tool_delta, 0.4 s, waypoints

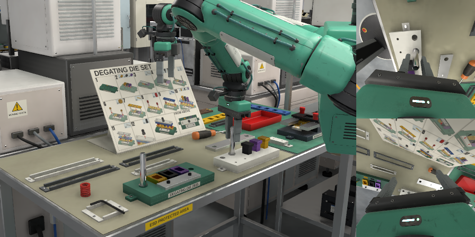R -39 278 1536, 1 100 0, 28 0 96, 110. L 177 435 1367, 0 100 0, -49 0 87, 30. Base. Camera 522, 0 27 96, 100 -1 0

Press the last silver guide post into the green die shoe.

R500500500500501500500 L499500510500500501500 B500500500
